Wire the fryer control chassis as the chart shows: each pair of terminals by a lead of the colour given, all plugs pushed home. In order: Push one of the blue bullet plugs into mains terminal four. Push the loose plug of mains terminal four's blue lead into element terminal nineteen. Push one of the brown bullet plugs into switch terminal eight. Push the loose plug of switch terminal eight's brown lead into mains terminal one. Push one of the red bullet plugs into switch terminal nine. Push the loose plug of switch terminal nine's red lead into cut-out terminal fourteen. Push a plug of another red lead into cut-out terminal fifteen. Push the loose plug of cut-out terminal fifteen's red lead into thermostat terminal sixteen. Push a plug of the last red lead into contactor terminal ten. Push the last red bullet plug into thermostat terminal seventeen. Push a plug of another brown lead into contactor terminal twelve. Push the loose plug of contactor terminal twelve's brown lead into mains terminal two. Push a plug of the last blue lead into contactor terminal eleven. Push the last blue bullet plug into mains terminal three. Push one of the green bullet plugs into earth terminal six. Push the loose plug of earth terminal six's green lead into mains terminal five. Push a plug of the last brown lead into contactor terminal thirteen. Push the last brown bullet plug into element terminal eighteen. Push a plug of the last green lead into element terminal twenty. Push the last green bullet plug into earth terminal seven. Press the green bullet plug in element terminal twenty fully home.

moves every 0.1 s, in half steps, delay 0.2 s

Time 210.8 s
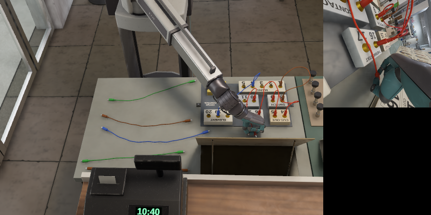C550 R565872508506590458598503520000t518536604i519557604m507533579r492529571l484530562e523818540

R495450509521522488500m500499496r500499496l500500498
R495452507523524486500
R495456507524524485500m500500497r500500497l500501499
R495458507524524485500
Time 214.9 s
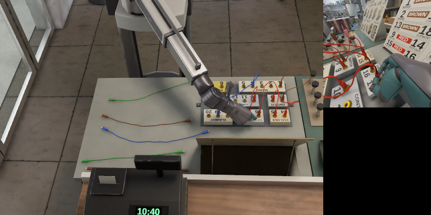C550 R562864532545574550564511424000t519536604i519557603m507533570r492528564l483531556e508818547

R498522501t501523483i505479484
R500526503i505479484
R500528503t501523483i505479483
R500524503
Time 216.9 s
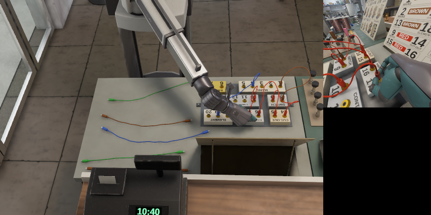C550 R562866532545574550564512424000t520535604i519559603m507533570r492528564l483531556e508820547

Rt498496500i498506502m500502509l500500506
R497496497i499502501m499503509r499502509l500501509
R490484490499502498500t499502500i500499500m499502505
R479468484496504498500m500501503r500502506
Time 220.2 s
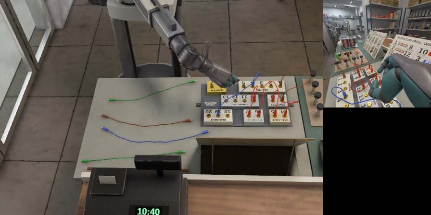C550 R543823549555577532561489421008t517529604i518567605m506536587r492532578l482532570e486787576

R476500499500504500500t500499500i500501500
R450500500500508500500t500497500i500503500
R426504499503510500500
R411508499503512503500
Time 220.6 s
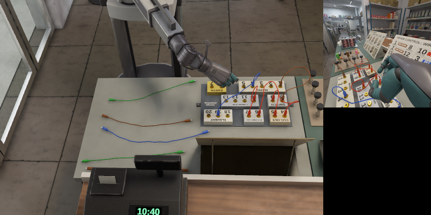C550 R541822549555577531560489421008t517529604i518567605m506536587r492532578l482532570e484787576

R401510499502514509500
R396510500501516517500
R396512500501516523500
R395512499502516527500
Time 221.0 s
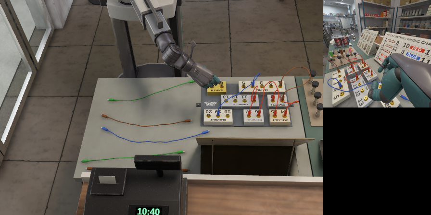C550 R523824549556578527552492415012t517526604i518570605m506536587r492532578l482532570e470787581

R395512499503518529500
R398512499503518532500
R398512499502518534500
R402512498502520534500
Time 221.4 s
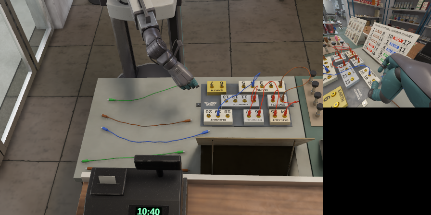C550 R503826549546586522543500410012t517526604i518570605m506536587r492532578l482532570e457783587

R405512498502520534500
R408510498502520534500
R411510499502520534500
R413512499502520534500
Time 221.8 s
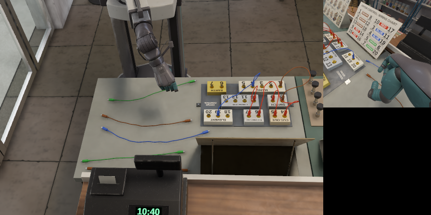C550 R477830549524595518526512404012t517526604i518570605m506536587r492532578l482532570e450779591

R413512499501520533500
R413510499500520534500
R415510498501520536500
R417510496500522534500
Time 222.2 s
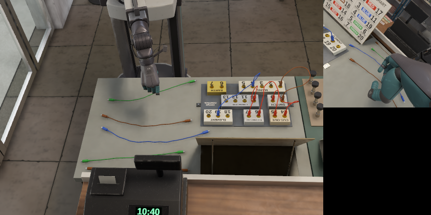C550 R458833550504598517507517402012t517526604i518570605m506536587r492532578l482532570e446778593

R418510498500522534500
R416510499500520534500
R417510496500520534500
R415512498500522534500
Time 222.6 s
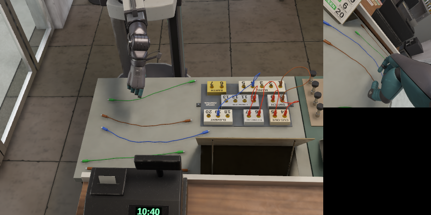C550 R439835550482597518487516402012t517526604i518570605m506536587r492532578l482532570e444780593

R415512498500520534500
R412514497500520534500
R411520499500520534500
R411528499500520534500
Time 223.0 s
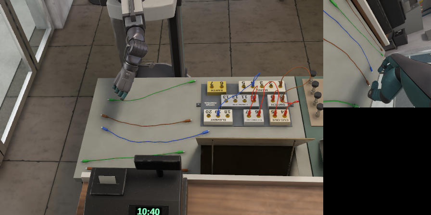C550 R419837550463590522469510406012t517526604i518570605m506536587r492532578l482532570e441785591

R417544496502516534500
R427560496507514533500
R448572497509510529500
R471576496510504525500
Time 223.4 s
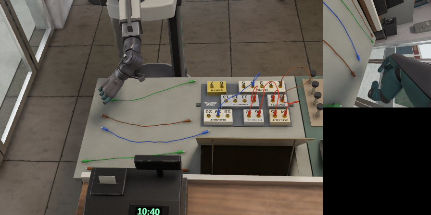C550 R400843551446579529454501411012t517526604i518570605m506536587r492532578l482532570e436796586

R487566497510500515500
R493548498506500508500
R496524498
hold
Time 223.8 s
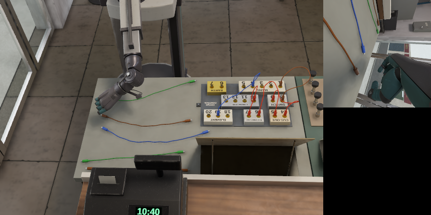C550 R392856551435566537450499413012t517526604i518570605m506536587r492532578l482532570e435814581

hold
hold
hold
R497514500t500503500i500497500
R497528500t500505498i500495498m500500499r500499498l500500499
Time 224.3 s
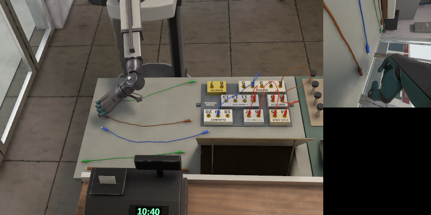C550 R391861551433564538450499413012t517526604i518570605m506536587r492532578l482532570e436817580

R497538500500502500500t500501500i500499500m500501500r500500499l500500501
R497544500500504500500t500501499i500497499m499500500l500500501
R497542500t501506498i502492497m500499497r500499497l501500498
R499534498t500499500i500499500m500500501r499500500l500501500
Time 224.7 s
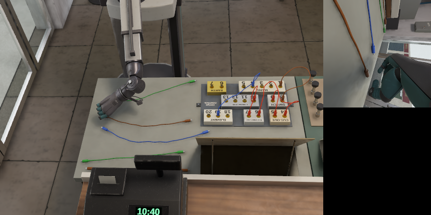C550 R391867551434564539449499414008t517529603i518567605m506536586r492531578l482532570e435821580

R499524498t500498501i499503501
R499516498m500501502r500500501l500500502
Rt500499501
hold
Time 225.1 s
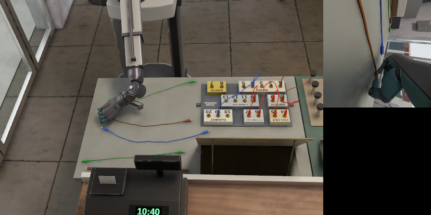C550 R391874551434564539448499414007t518529603i518566604m506536587r491532578l481533570e436828579

R499504498i500501501
hold
Rt501501501i500499501
R499506498502500499500t500504501i500496500
R499506498500500497500
Rt501504500i501495500
R498508501500500497500i501495499
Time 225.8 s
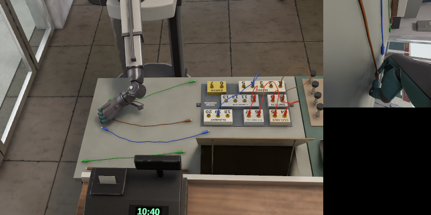C550 R391874551434564539448499414006t517530604i518566605m506537587r491531578l482532571e436829579

R498508501499500496500t501502500
Rt500502500i501495499
R498508501500500497500t500502500
R498508501500500497500t501502500
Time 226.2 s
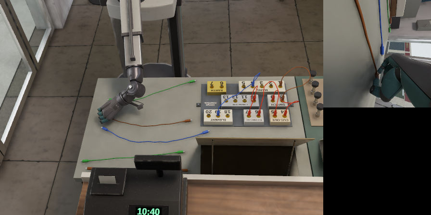C550 R391874551435566538448499414001t517534604i518565605m506537587r491531578l482532571e435828579

Rt501502500i501495499
hold
Rt500502500
Ri501495499
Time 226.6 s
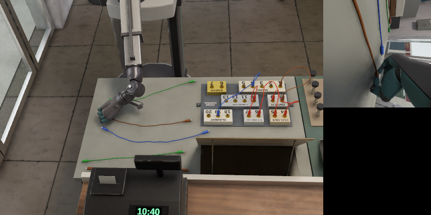C550 R391874551436567537448499414000t517536604i518564605m506536587r491531578l482532571e435828579

Rt500502500
hold
R499508498500500497500t500498499i500498499
Rt501503497i501494497m500499497r500499497l501500498
Rt502507495i502490495m500498496r500499496l502499496
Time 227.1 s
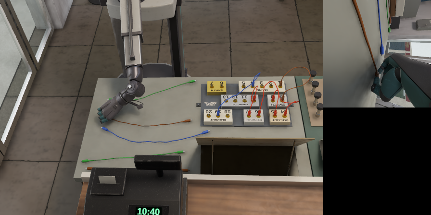C550 R391874551436567537448499414000t517538604i518563605m506536587r491531578l482532571e435828579

Rt501509495i502489494m500498496r500499496
Rm500498496r500499496l502499496
R498506501502500499500t501509496m500498496r500499496l502500496
Ri502491496m500499496r500499496l501499496
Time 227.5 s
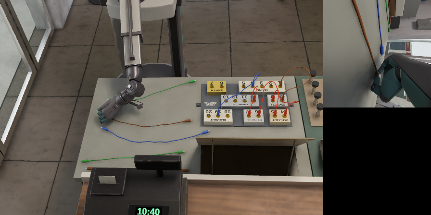C550 R391874551437568537448499414000t518538603i519561603m506535583r492530575l483531567e434827579

R503492500500500497500t502509495m500499496r500499496l501499496
R509472498499500496500m500499496r500499496l500500496
R516444497497500490500t501508495i501492496m500499496r500499496
R520422499497500481500t500504497i500495498m500499496r500499496l500500498
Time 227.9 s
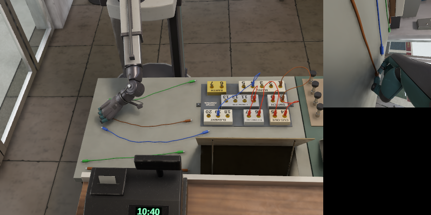C550 R392874551438569537448499414000t517539603i519560603m506533578r492529571l484530562e434826580

R524412501498500473500t500503498i500496499m500499496r500500496l500501498
R527410501499498467500m500500496
R524410501499496464500t501506497i501494497r500500497
R523416502499494462500t501507496i501493496m500501498r500500497
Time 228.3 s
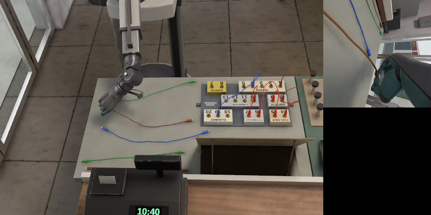C550 R397858551448577536449505414000t517538603i519560604m507532573r492528567l483530558e434809582

R523422502498492463500t501508495i501492495
R521424501496490464500t502509494i502491495r500501498
R518428500495488465500t502510494
R518432500496486467500i502491495
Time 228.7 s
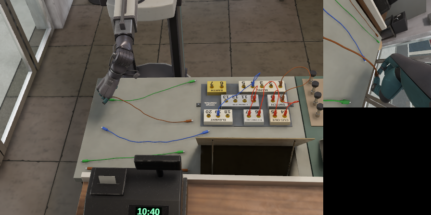C550 R403840551470590533456517412000t517538603i519560604m507533570r492528564l483531557e428786585

R520434502494484468500t501511494i501490495
R520434502492482468500
R517436502490480469500
R518436500489480471500
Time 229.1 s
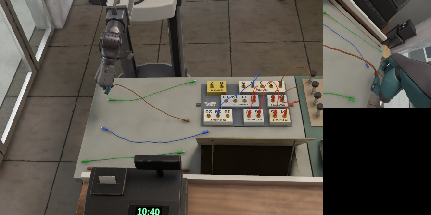C550 R409824551490596526471523407000t518538603i519559603m507533570r492529564l483531557e421770589

R523438499487480472500
R527444498487478475500
R533450496487476475500
R539454494487474475500
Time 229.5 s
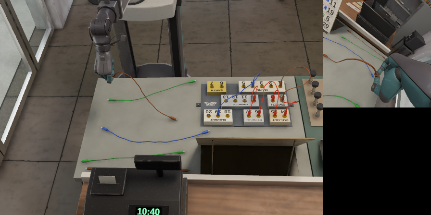C550 R414811551506598519488519403000t517538603i519559604m507533570r492529564l483531557e414759594

R545464491488472476500
R552472491489472478500
R558482488489472478500
R561490486491472476500
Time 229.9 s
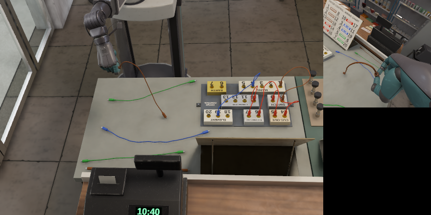C550 R424799550523597510513508401000t517538603i519559604m507533570r492529564l483531557e411754596

R565498485494472477500
R568504485494472477500
R574510486494470477500
R578514485495470475500
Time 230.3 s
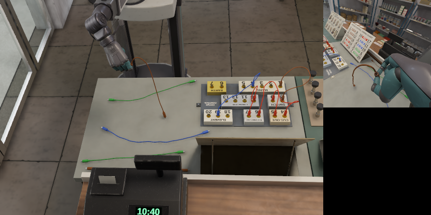C550 R439796548536593510534497406000t517538603i519559604m507533570r492529564l483531557e412756591

R585522484499474480500
R594528485503478487500
R596534488506480495500
R596540491509482498500
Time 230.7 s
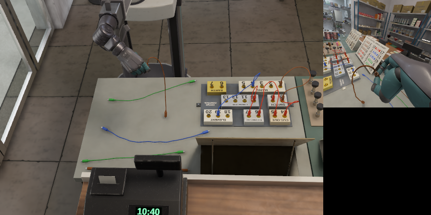C550 R457798545548586516553486416000t517538603i519559604m507533570r492529564l483531557e418763583

R596542493509482498500
R596546496508482501500
R591548500508484501500
R592550504508484501500
